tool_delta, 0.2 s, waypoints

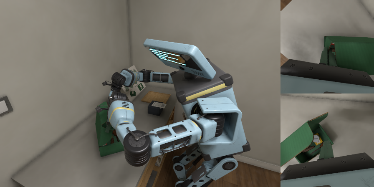R -224 538 926, -36 93 2, 7 0 100, 0. L -199 561 681, -37 93 -4, -14 -2 99, 2. Base. Camera 754, -1 44 90, 100 2 0

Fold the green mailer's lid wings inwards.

R508510489504500488528 L502503501504501498498 B500500500
